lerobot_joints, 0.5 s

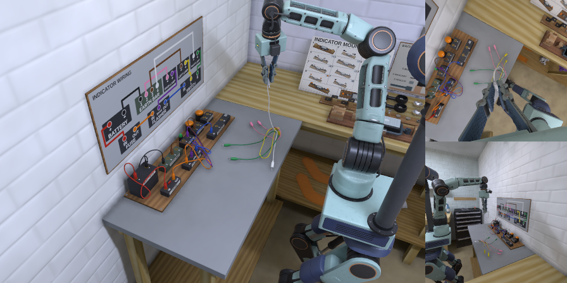R joints 85 37 103 87 134 -102 -118, 414 -198 368, -1 -16 -99, -78 -62 11, 11. Torso joints 340. Base. Camera 147 967 1009, 31 -71 -63, -92 -40 0
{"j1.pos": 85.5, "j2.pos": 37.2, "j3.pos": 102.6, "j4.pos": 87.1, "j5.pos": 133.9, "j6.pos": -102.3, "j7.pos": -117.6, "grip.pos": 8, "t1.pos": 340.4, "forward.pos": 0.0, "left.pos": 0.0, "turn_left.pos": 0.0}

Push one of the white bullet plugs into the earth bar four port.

{"j1.pos": 86.9, "j2.pos": 29.9, "j3.pos": 97.4, "j4.pos": 73.5, "j5.pos": 127.6, "j6.pos": -103.8, "j7.pos": -143.4, "grip.pos": 0, "t1.pos": 340.7, "forward.pos": 0.1, "left.pos": 0.1, "turn_left.pos": 0.0}
